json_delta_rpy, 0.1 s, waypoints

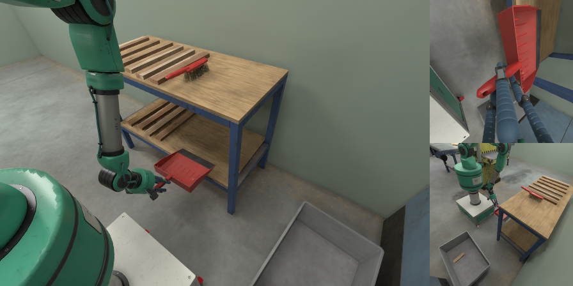R 451 93 465, 54 0 -84, 72 51 46, 32. Camera 178 -434 1274, 56 43 -71, 59 -81 -3

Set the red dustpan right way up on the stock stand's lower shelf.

{"arm": {"position": {"x": 15.0, "y": 0.2, "z": -0.5}, "rotation": {"roll": 0.3, "pitch": -0.3, "yaw": -1.0}, "grip": 0.00}}
